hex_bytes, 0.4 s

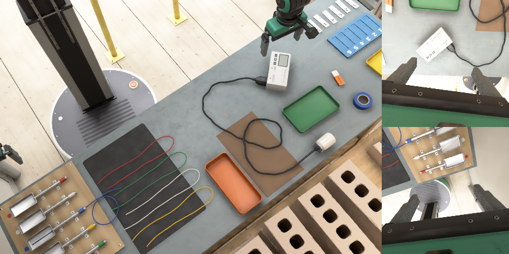R -571 996 334, 0 100 0, -89 0 -46, 110. L 233 1012 736, 0 100 0, -89 0 -46, 110. Base. Camera 1252, -4 91 41, 100 4 0

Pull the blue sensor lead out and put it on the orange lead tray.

83B7F281E7FC7F48000008327F681D7FC7F4800000B798E0800
